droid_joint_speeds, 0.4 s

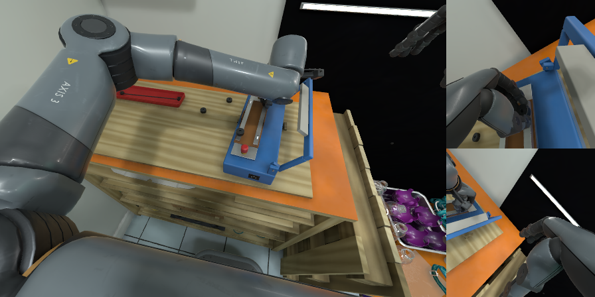R joints 46 92 -10 118 96 -84 28, 522 -303 320, 0 0 -100, 97 26 0, 96, tips 17 -13 122, 29 106 123, 6 107 125, -18 107 121. L joints 97 35 -90 95 63 -79 100, 630 -39 112, -1 0 -100, -97 -25 0, 16, tips 17 -31 123, 25 -64 124, 6 -62 124, -13 -40 60. Torso joints 595. Base. Camera 123 15 482, 59 12 -80, 19 -98 0

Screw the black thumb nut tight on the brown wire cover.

[-0.02, 0.01, 0.01, 0.00, 0.01, 0.01, 0.00, 0.00, 0.000, 0.000, 0.000, 0.000, 0.000, 0.000, 0.000, 0.000, 0.000, 0.000, 0.000, 0.000, -0.16, 0.44, 0.09, 0.16, 0.35, 1.18, -2.06, 0.99, 0.002, -0.004, -0.003, 0.000, 0.003, -0.001, 0.000, 0.000, 0.000, 0.000, -0.001, -0.002, 0.001, 0.000, 0.000, 0.000]
